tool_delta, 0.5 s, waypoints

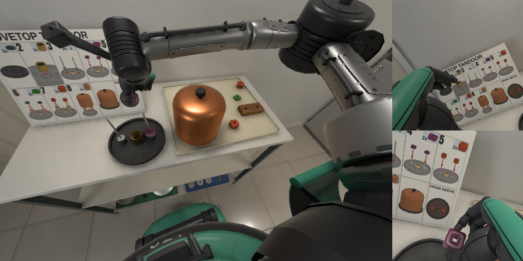R -183 276 317, -34 94 -1, -3 0 100, 17, tips 15 24 124, 15 67 125, 7 45 63, -10 43 55, -22 42 51. L -367 79 131, 12 91 40, 32 35 -88, 96, tips 15 12 123, 21 -106 124, 4 -106 125, -13 -107 122, -28 -104 102. Base. Camera 444, 5 81 58, 100 -6 0

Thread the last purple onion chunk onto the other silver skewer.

R531436494509500478485t501512497i502488497m500500500r500500500l501500500 L500500500 B500500500
